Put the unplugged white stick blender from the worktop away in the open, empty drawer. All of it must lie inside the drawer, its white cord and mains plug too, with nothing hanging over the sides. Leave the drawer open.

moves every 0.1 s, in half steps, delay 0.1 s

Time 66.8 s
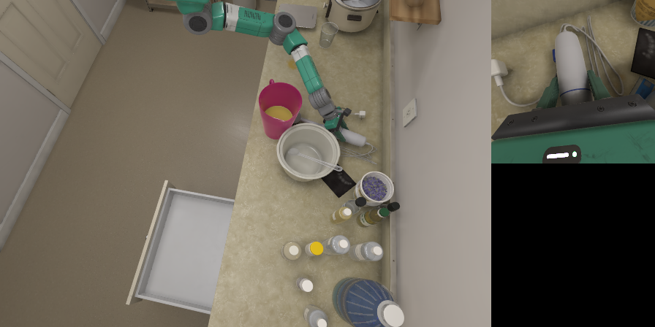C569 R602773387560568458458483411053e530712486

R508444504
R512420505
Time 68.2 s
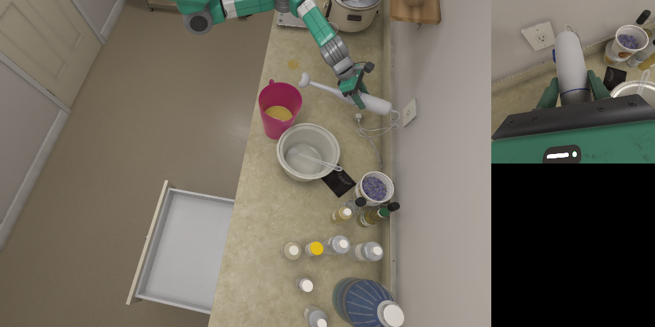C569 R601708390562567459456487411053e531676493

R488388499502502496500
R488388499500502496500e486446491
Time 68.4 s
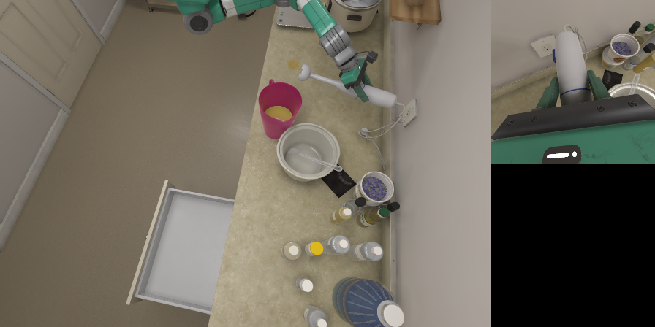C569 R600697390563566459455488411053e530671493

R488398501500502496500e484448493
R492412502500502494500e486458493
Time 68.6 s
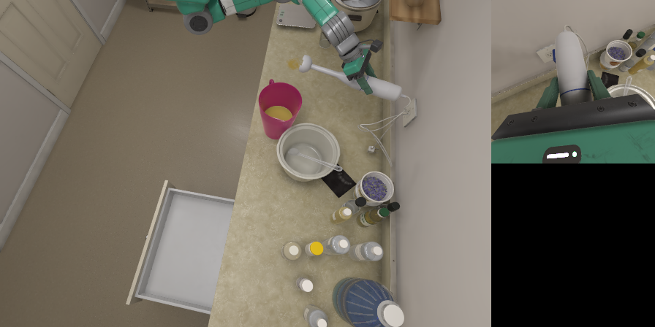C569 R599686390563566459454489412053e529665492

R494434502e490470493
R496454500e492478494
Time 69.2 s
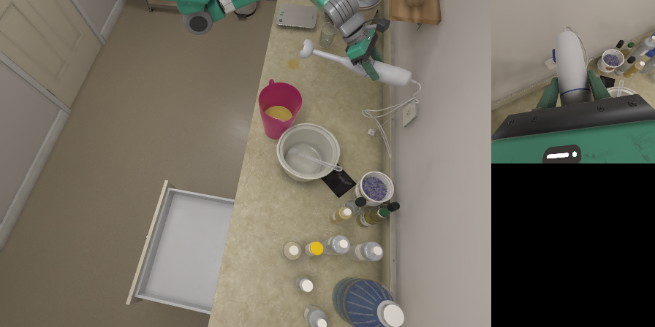C569 R597671390565564459453491412053e526658491

hold
hold
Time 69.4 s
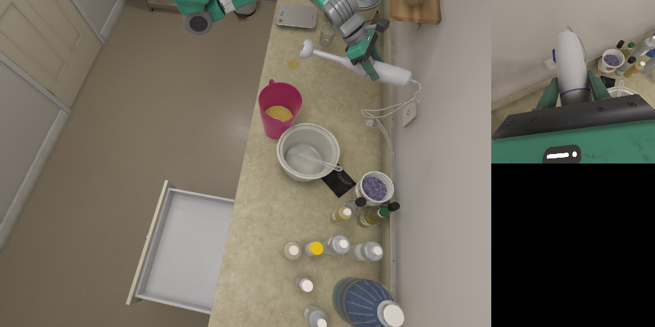C569 R597671390565564459453491412053e526658491

hold
hold
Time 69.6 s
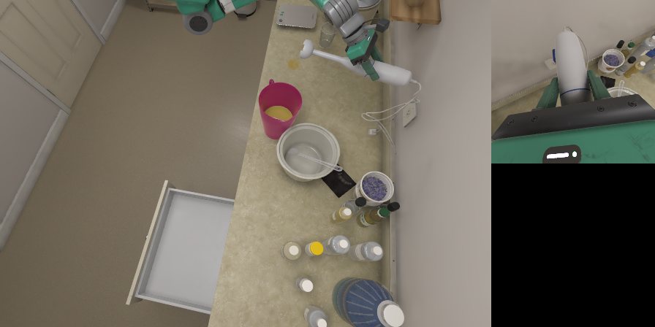C569 R597671390565564459453491412053e526658491

hold
hold
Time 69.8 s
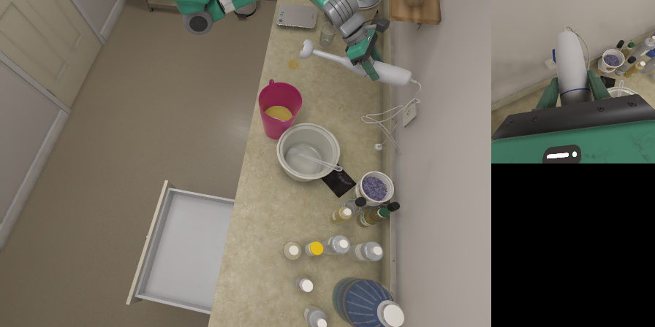C569 R597671390565564459453491412053e526658491

hold
hold
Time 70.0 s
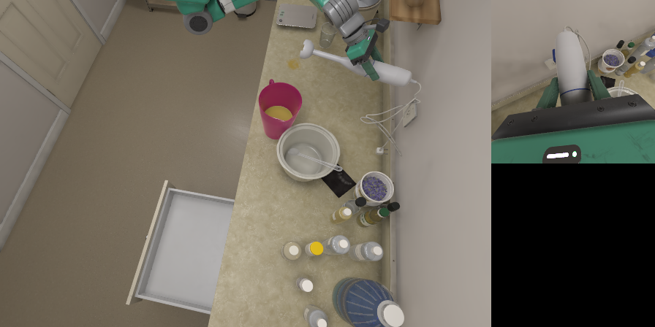C569 R597671390565564459453491412053e526658491

hold
hold
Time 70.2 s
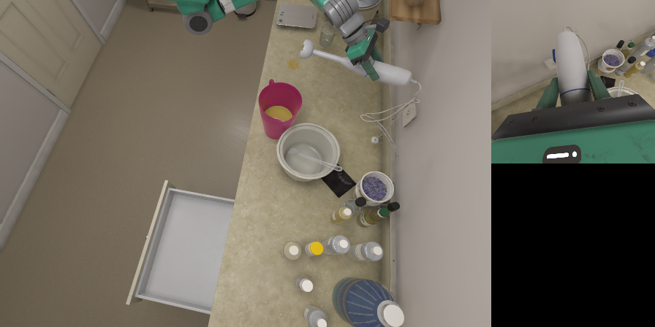C569 R597671390565564459453491412053e526658491

hold
hold
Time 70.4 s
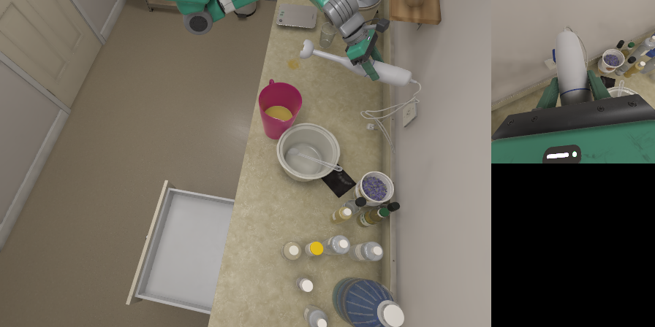C569 R597671390565564459453491412053e526658491

hold
hold
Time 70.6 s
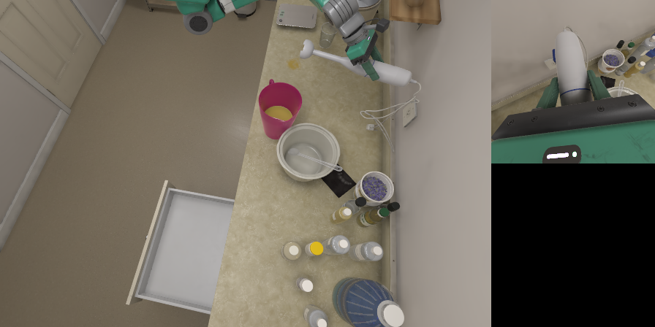C569 R597671390565564459453491412053e526658491

hold
hold
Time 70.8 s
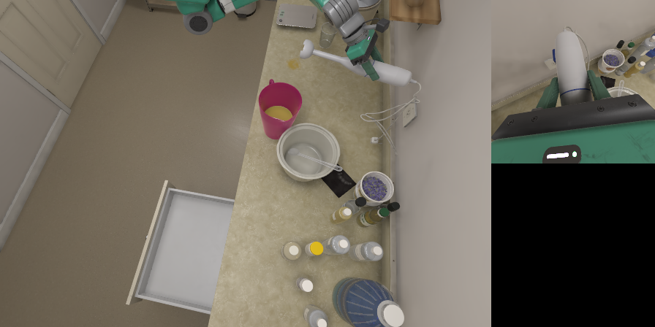C569 R597671390565564459453491412053e526658491

hold
hold
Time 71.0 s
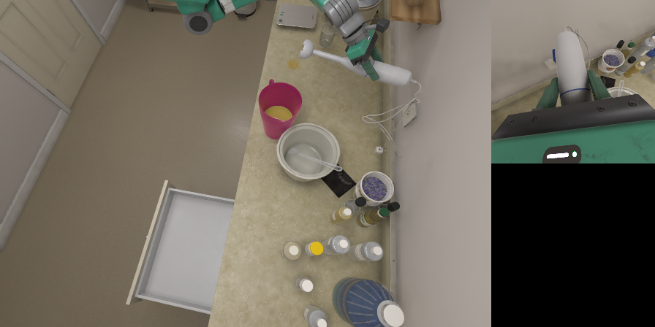C569 R597671390565564459453491412053e526658491

hold
hold
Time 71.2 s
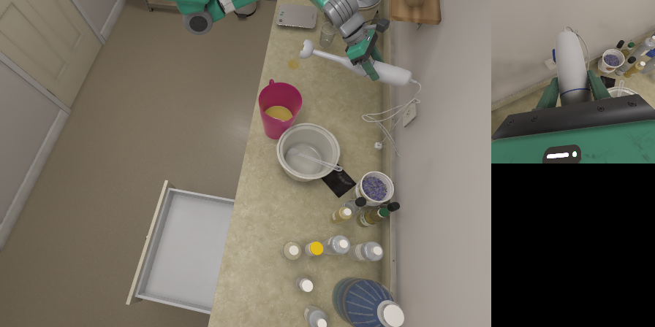C569 R597671390565564459453491412053e526658491

hold
hold
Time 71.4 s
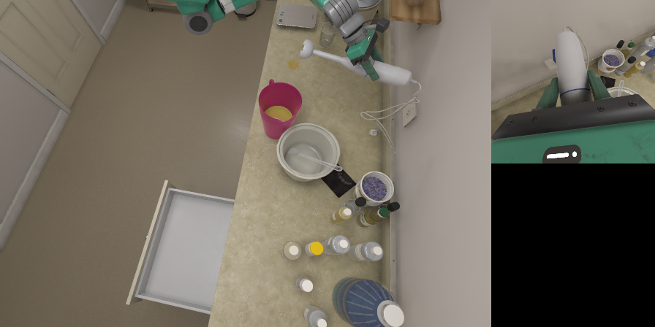C569 R597671390565564459453491412053e526658491

hold
hold
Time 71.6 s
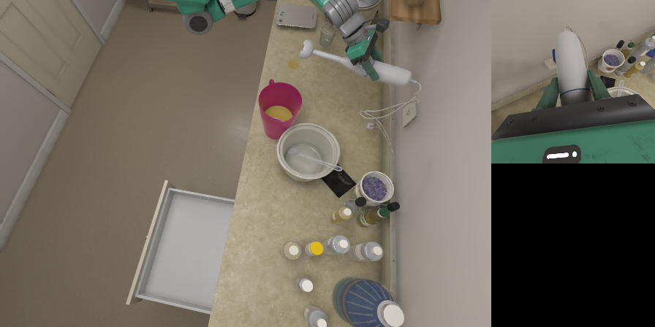C569 R597671390565564459453491412053e526658491

hold
hold
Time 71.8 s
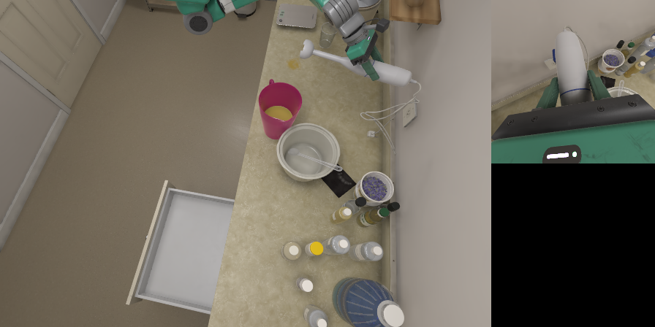C569 R597671390565564459453491412053e526658491

hold
hold
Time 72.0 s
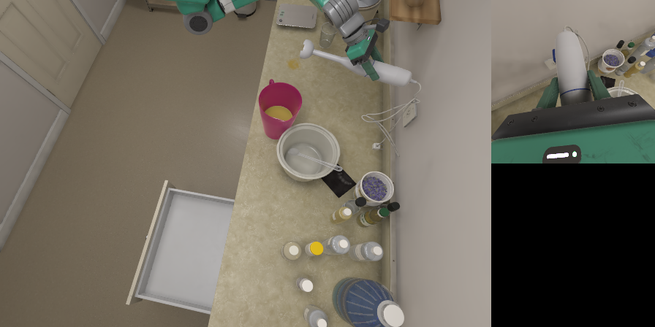C569 R597671390565564459453491412053e526658491

hold
hold
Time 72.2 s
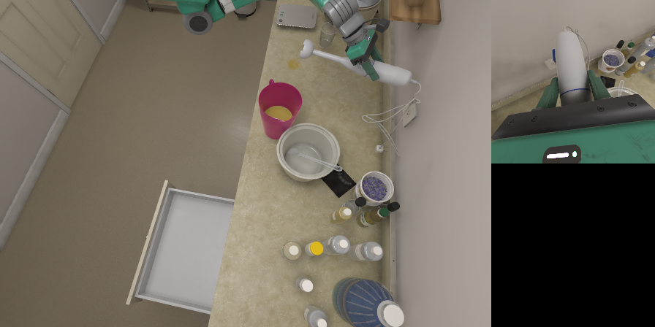C569 R597671390565564459453491412053e526658491

hold
hold
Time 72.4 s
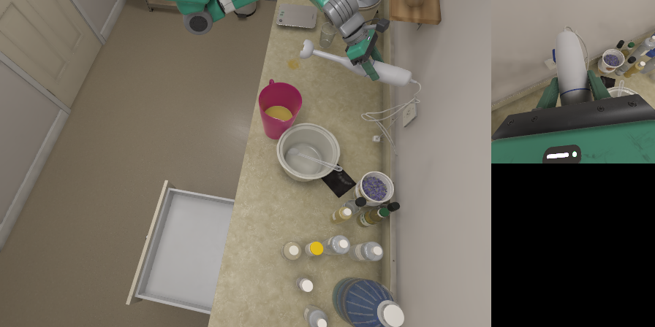C569 R597671390565564459453491412053e526658491

hold
hold
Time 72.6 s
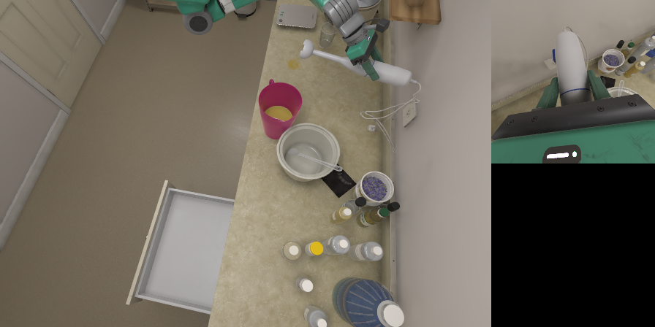C569 R597671390565564459453491412053e526658491

hold
R498482496500502498500e502506496
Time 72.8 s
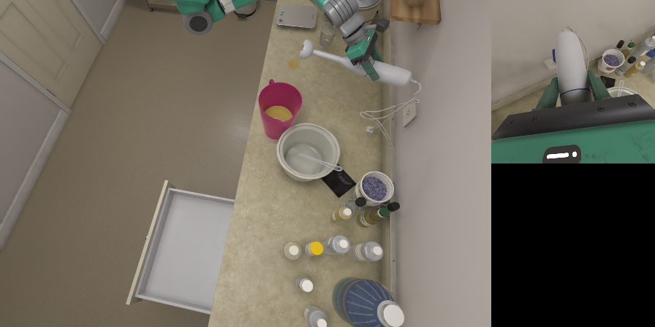C569 R597671390565564459453491412053e526658491

R494462492500504496500e505508486
R491440485500506494500
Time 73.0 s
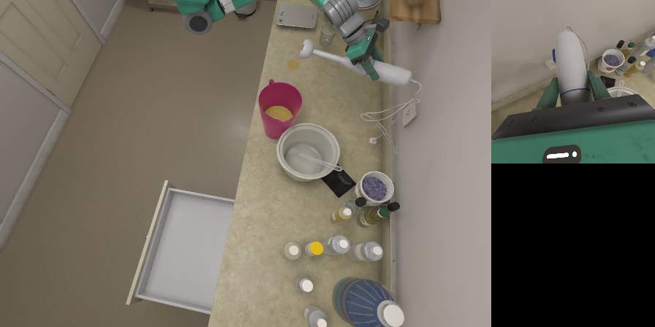C569 R597670390565564459453492412053e526658490

R487422481498508492500e495488474
R479404475499510490500e492482467
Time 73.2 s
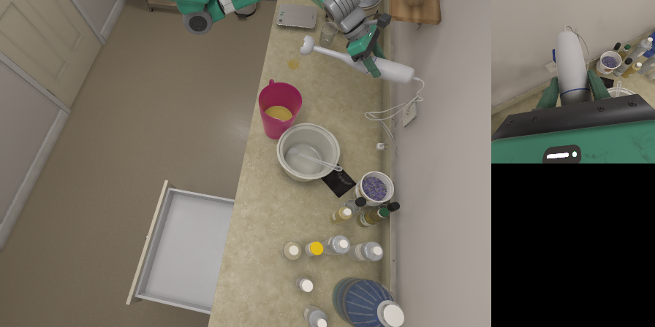C569 R596664389565563458451493413053e526658488

R472396468499514488500e488472463
R458398460501516488500e489478455
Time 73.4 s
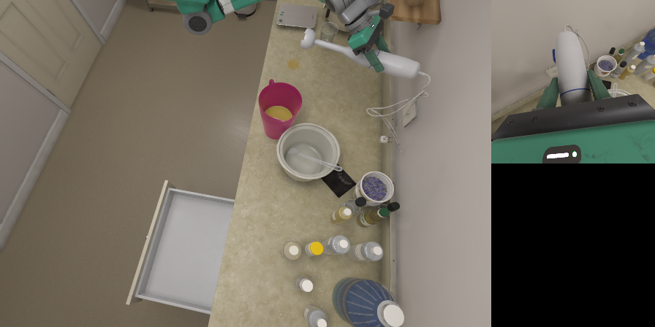C569 R594655386565561455447494415053e526657485

R447410453499518490500e491490451
R433424446498520492500e489492455
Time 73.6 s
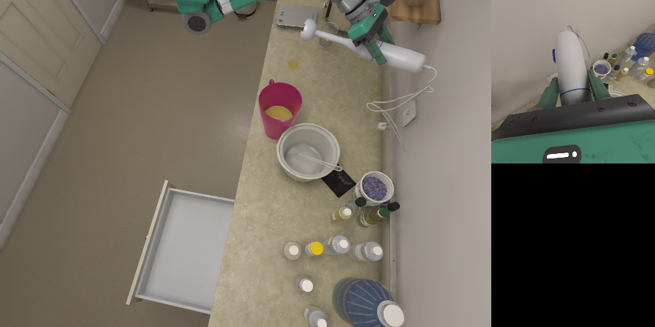C569 R590644383565558451442497419053e524654480

R423436442498524492500e491496453
R413452439498524494500e492502456
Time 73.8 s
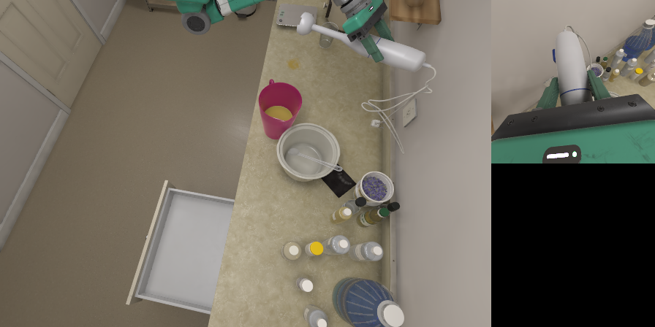C569 R583636377563556446436498423053e523653475

R407468439498524496500
R405482439500524498500
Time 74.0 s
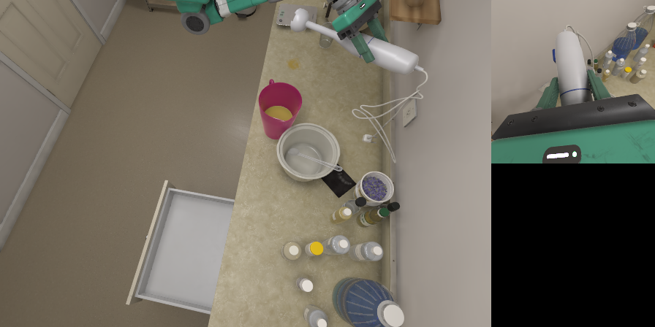C569 R574631371559555441429499429053e522653471

R401490438500526500500
R399494440500524500500
